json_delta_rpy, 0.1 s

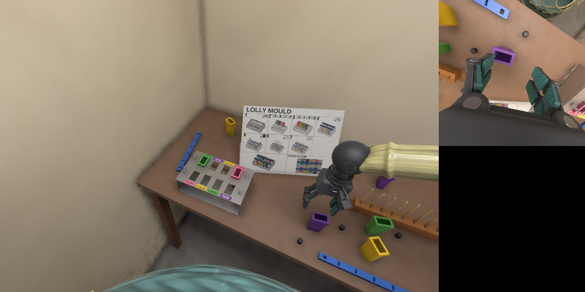R 580 -146 153, 1 1 -100, -8 100 1, 74. Base. Camera 126 30 779, 66 26 -71, 37 -93 0

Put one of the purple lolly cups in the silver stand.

{"arm": {"position": {"x": -1.1, "y": -8.8, "z": -5.5}}}
